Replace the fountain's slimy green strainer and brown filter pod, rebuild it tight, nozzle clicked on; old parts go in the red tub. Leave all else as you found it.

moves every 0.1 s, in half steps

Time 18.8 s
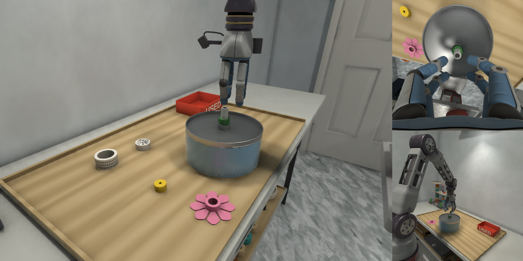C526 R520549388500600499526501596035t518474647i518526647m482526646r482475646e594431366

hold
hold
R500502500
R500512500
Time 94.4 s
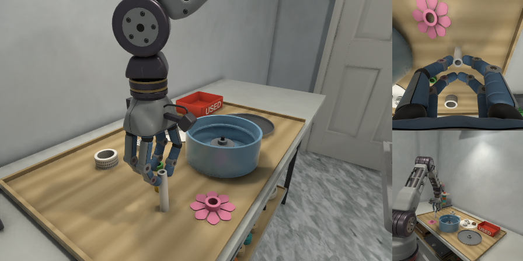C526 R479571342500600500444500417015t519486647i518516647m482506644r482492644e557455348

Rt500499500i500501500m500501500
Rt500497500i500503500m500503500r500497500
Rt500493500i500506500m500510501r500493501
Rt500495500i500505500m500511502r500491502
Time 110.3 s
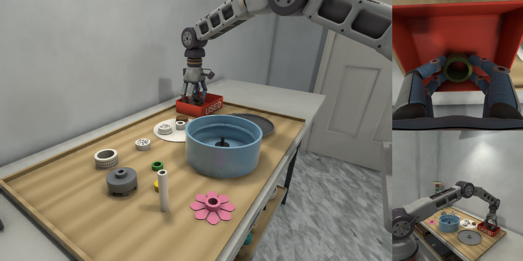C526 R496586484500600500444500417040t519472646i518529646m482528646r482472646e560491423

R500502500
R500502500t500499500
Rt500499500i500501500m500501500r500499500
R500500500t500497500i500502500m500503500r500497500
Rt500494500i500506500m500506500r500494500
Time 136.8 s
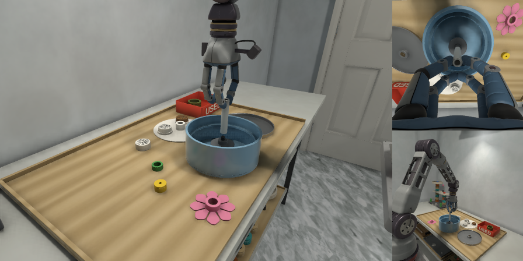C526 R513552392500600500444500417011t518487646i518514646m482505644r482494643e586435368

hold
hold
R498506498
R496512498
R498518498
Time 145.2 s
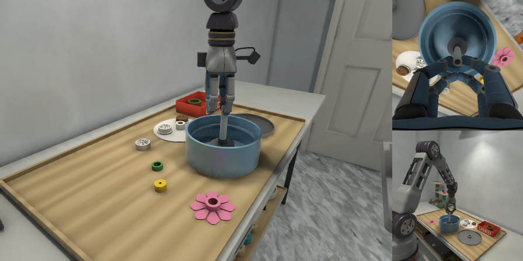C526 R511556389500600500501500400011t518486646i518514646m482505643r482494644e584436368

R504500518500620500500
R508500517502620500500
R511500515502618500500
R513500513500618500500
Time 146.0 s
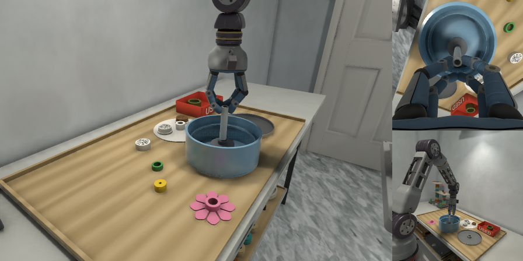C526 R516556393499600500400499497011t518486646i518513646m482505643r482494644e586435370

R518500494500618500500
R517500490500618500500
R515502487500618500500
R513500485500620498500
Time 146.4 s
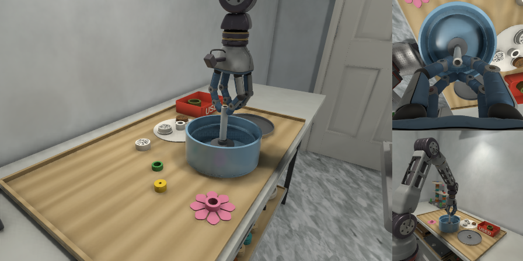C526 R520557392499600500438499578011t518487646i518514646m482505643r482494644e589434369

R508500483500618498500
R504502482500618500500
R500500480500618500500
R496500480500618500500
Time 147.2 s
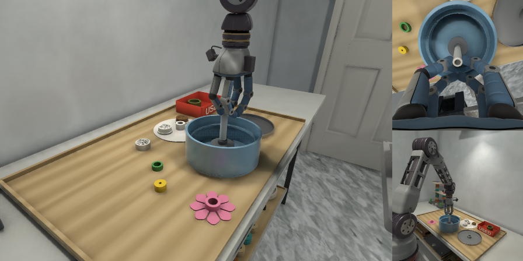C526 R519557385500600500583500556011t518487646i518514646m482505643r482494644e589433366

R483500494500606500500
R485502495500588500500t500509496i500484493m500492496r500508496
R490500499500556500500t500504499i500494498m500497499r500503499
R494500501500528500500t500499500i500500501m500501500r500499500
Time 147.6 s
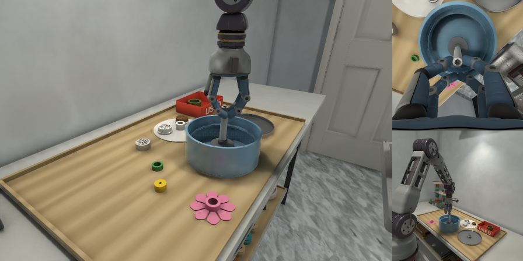C526 R516557384500600500600500506012t518486646i518515647m482506644r482493644e587434366

Ri500501500
Rt500499500m500501500r500499500
Rt500499500i500500499
Rt500497500i500502500m500502500r500498500
Rt500496500i500504500m500504500r500496500
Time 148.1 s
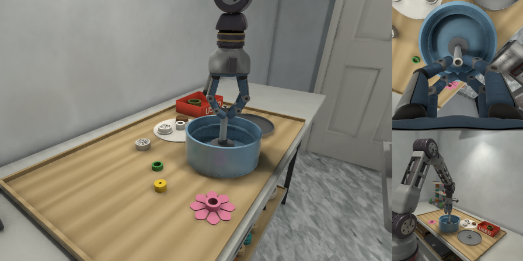C526 R516557384500600500600500505018t518483646i518517647m482508644r482491644e587434366

R500500500500498500500t500497500
R502500500500492500500t500499500i500502500m500506501r500495501
R504500500500476500500m500507502r500494502
R508500501500448500500t500499500m500507502r500494502
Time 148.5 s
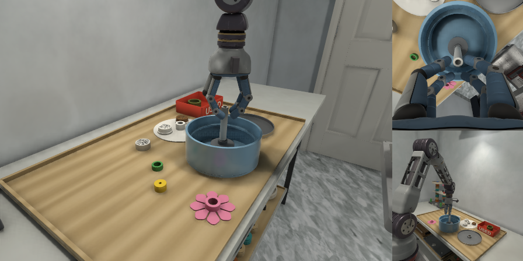C526 R516557384500600500599500512023t518481646i518520647m482513644r482486645e587434366

R512500503500420500500m500505502r500495502
R515500507500400500500m500503501
R515500509500388500500m500502501r500498501
R513500513500384500500
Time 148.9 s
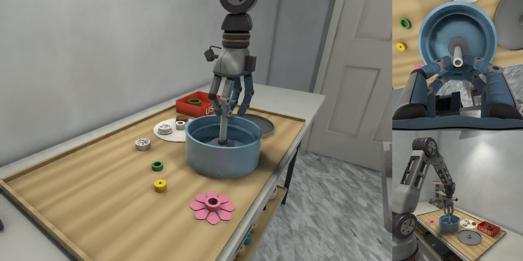C526 R519557386500600500565500576023t518480646i518520647m482519646r482482647e589433366

R509500515500382500500r500499500
R505500516500384500500
R504500516500384500500
R500500518498384500500
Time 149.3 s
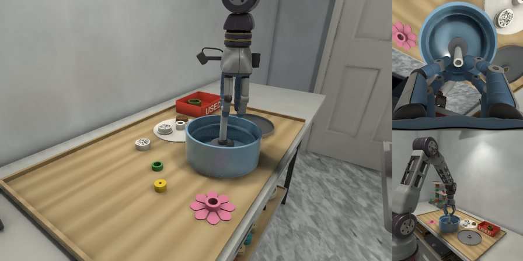C526 R520557389500600500500500600024t518480646i518520647m482519647r482481647e590433367

R496500518498382500500
R492500517500382500500
R489500515500382500500
R487500513500382500500
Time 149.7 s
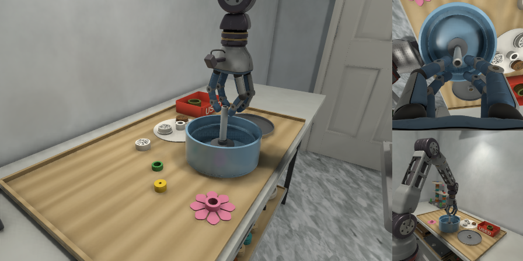C526 R519557392500600500420500560024t518480646i518520647m482519647r482481647e588434369

R487500509500384500500
R484500505500384500500
R482500502500384500500
R482500498500382500500
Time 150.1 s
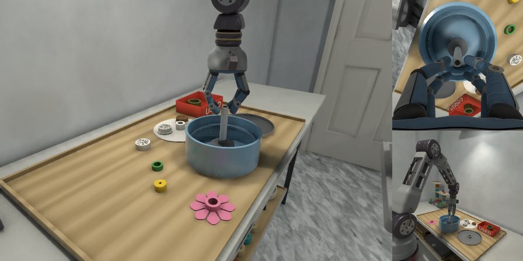C526 R515557393500600500401500484024t518480646i518520647m482519647r482481647e586435370

R481500494500382500500
R483500492500382500500
R487500489498384500500
R489500487498384500500
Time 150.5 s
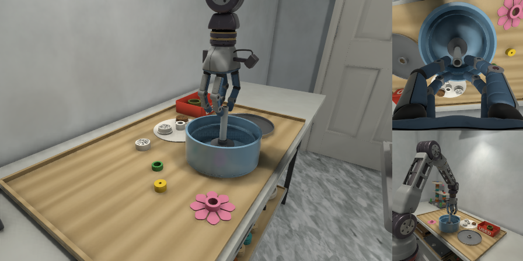C526 R512557391500600500444500417024t518480646i518520647m482519647r482481647e584436369

R491500485500384500500
R494500482500382500500
R500500482500382500500
R502500482500384500500
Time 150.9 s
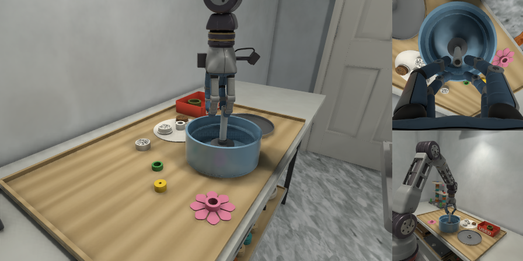C526 R512557388500600500522500403024t518480646i518520647m482519647r482481647e583436368

R506500483500390500500t500503500i500496500m500497500r500503500
R507500487498406500500t500505500i500494500m500495500r500505500
R507500491498432500500m500495500r500505500
R504500496500464500500t500505500i500494500m500495500r500505500
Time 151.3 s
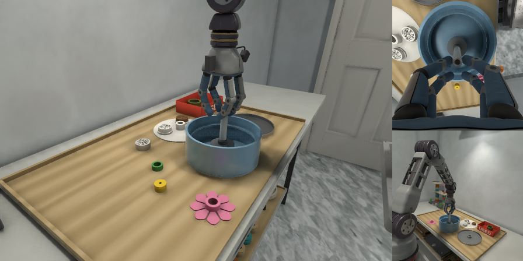C526 R513557386500600500573500431015t518484647i518516647m482515647r482485647e584436367

Rt501500500i500498499m500495500r500505500
Rt500502499i500495498m500497499r500503499
Rt500507497i500488495m500491496r500509496
Rt500512495i500482492m500486493r500514493
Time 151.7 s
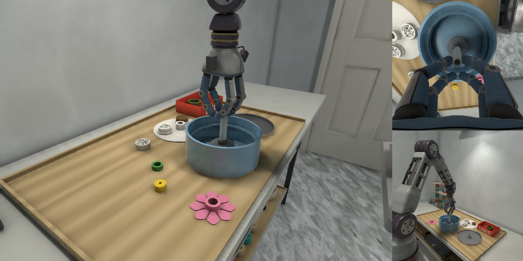C526 R513557385500600500574500433013t518485646i518514647m482508645r482492645e584436366

R498500502500504500500t500513495i500481492m500486493r500514493
R498498502500508500500t500513495i500481492m500489495r500511495
R496498504500526500500
R495500507500546500500
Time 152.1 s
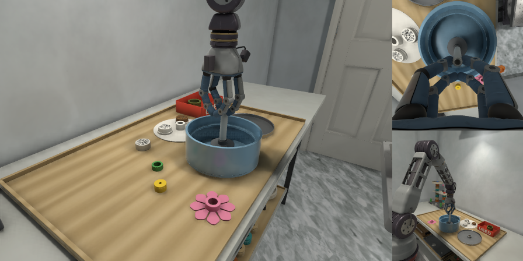C526 R512557386500600500565500424011t518487646i518514647m482506644r482494644e584436367

R493500511500574500500i500480491
R493500515500600500500
R496500516500614500500
R500500518502618500500
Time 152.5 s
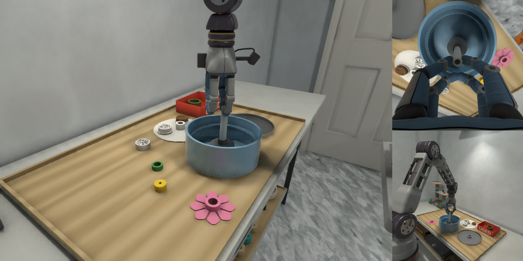C526 R511557389500600500502500400011t518486646i518514647m482506644r482494644e583436368

R504500518502618500500
R508500517500618500500
R511500515500618500500
R513500513500618500500
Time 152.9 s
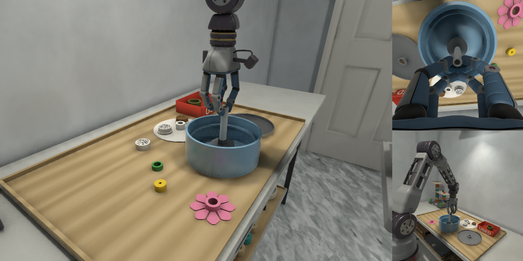C526 R513557392500600500428500430011t518486646i518514647m482506644r482494644e584436369

R517500508500618500500
R518500504500618500500
R518500502500620498500
R518500498500620498500
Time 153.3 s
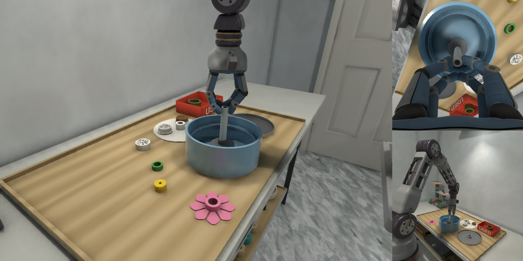C526 R516557394500600500400500506011t518486646i518514647m482506644r482494644e586435370

R518500494500618500500
R517500490502618500500
R515500487500618500500
R513500485500618500500
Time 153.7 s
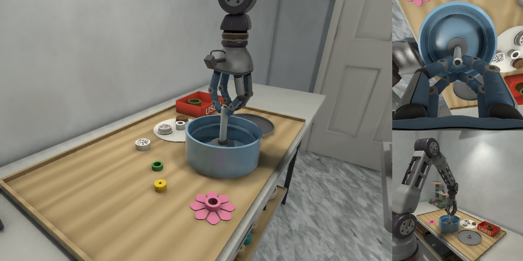C526 R520557392500600500436500577011t518487646i518514647m482506644r482494644e588434369

R508500483500618500500
R504500480500618500500
R500500480500618500500
R496500480500618500500
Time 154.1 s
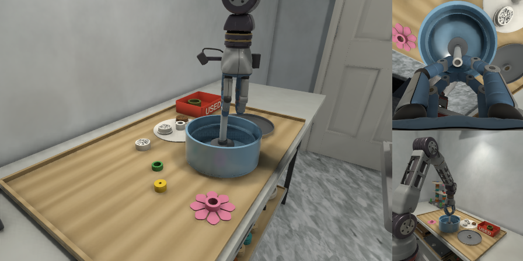C526 R521557388500600500513500599011t518487646i518514647m482506644r482494644e590433367

R492500481500618500500
R490500483500618500500
R487500485500618500500
R483500488500618500500
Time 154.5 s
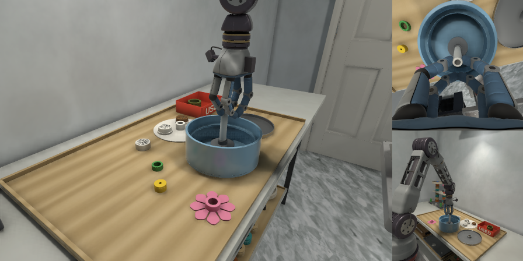C526 R519557385500600500575500566011t518487646i518514647m482506644r482494644e589433366

R483500492500608500500
R484500496500592500500t500510496i500483493m500491496r500509496
R490500499500560500500t500504498i500493497m500496498r500504498
R494500501500530500500t500499500i500500501m500501500r500499500
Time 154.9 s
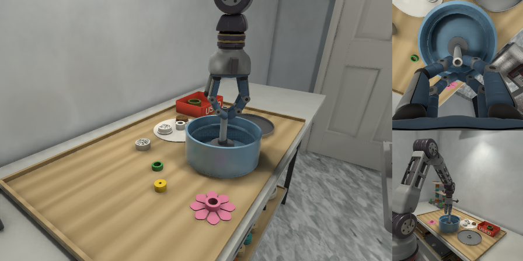C526 R516557384500600500600500509012t518487646i518514647m482506644r482494644e587434366

R498500500i500501500
Rt500499500m500501500r500499500
Rt500499500i500500499
Rt500498500i500501499m500502500r500498500
Rt500496500i500504500m500507501r500493501
Ri500504500m500509502r500491502
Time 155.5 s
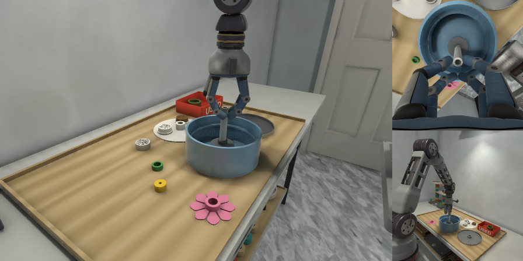C526 R516557384500600500600500505019t518483646i518518647m482509644r482490644e587434366

R500500500500494500500i500502500m500509502r500492502
R502500500500482500500r500494501
R508500501500454500500m500504501r500496501
R512500503500424500500
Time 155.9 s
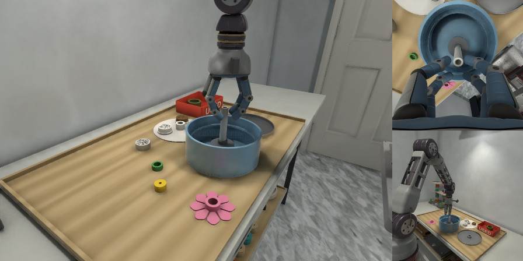C526 R517557384500600500598500519023t518481646i518520647m482518646r482482646e587434366

R515500507500400500500
R515500509500390500500
R513498513500384500500
R511500513498382500500
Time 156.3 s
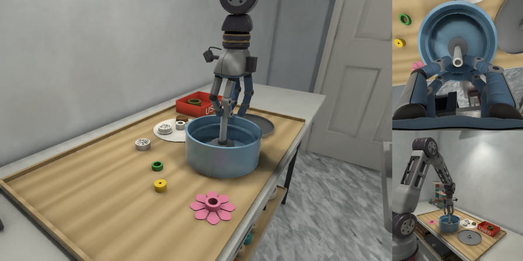C526 R519557386500600500568500573023t518481646i518520647m482519646r482481647e589433366

R507500515498382500500
R504500518500382500500
R500500518500382500500
R496500518500382500500
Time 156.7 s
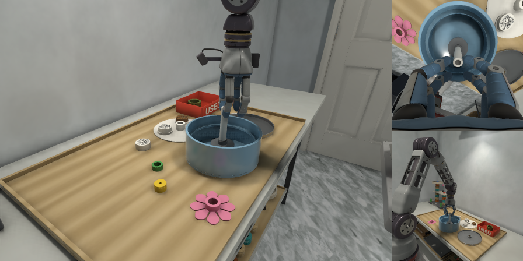C526 R520557389500600500492500600023t518481646i518520647m482519647r482481647e589433368

R494500517500382500500
R489500515500382500500
R487500511498382500500
R485500509498382500500
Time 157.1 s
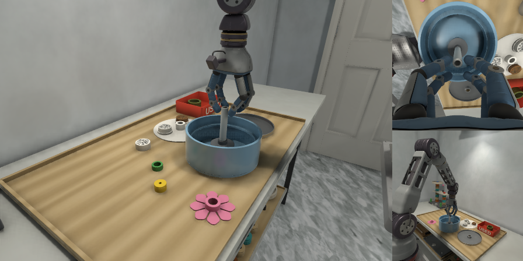C526 R518557392500600500416500554023t518481646i518520647m482519647r482481647e588434369

R485500507500382500500
R482500504500382500500
R482500498500382500500
R481500494500382500500
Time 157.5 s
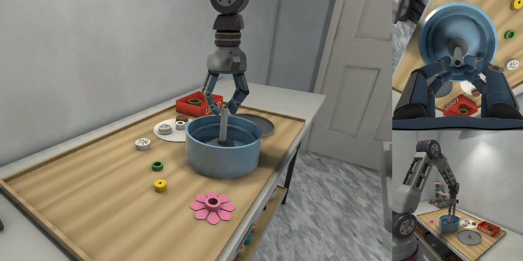C526 R515557393500600500403500475023t518481646i518520647m482519647r482481647e585436370

R483500492500382500500
R485500489498382500500
R489500487498382500500
R493500485500388500500t500502500i500497500m500498500r500502500
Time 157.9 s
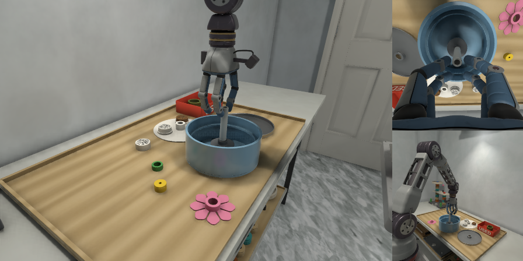C526 R512557391500600500452500412023t518481646i518520647m482519647r482481647e583437369

R497500486500404500500t500505500i500494500m500495500r500505500
R497500488500426500500
R499500494500458500500t500505500i500494500m500495500r500505500
R500500498500484500500t500499500i500499500m500495500r500505500
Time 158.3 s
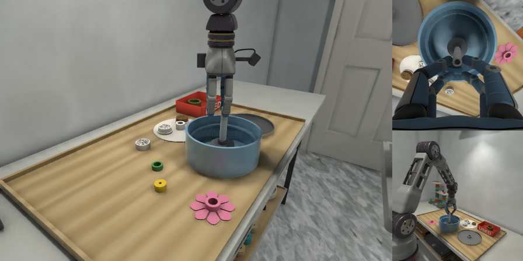C526 R511557389500600500501500400015t518484647i518516647m482515647r482485647e583436368

R500500500m500495500r500505500
Rt500510495i500484493m500487494r500513494
Rt500520491i500472486m500477487r500523487
R500500500500502500500t500525487i500464479m500471481r500529481
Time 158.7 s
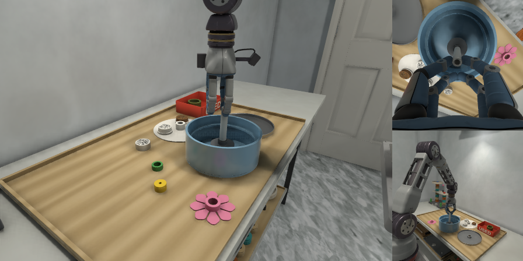C526 R511557389500600500504500400012t518486646i518514647m482506644r482494644e583437368

R500498502500506500500t500524488m500475484r500525484
R500498504500522500500
R501500506500542500500
R503500510500570500500
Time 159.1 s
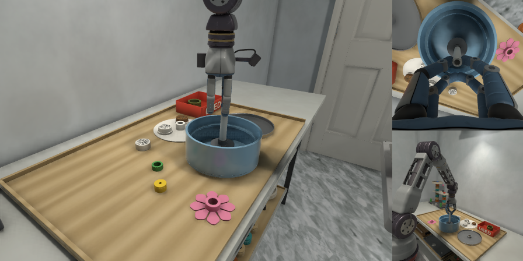C526 R511557389500600500490500401010t518487646i518513646m482505643r482495643e583437368

R505498516500600500500
R510500517500620500500
R513500515502626500500
R517498510502626500500
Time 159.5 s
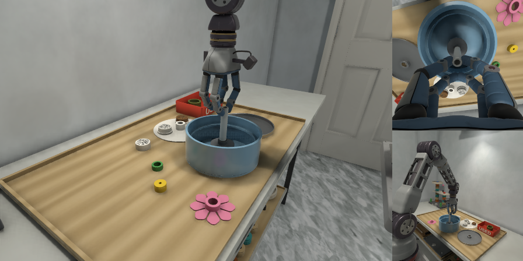C526 R513557392500600500424500435010t518487646i518513646m482505643r482495643e584436370

R519500506500626500500
R520500502500628500500
R520500498500628500500
R519500492500626500500
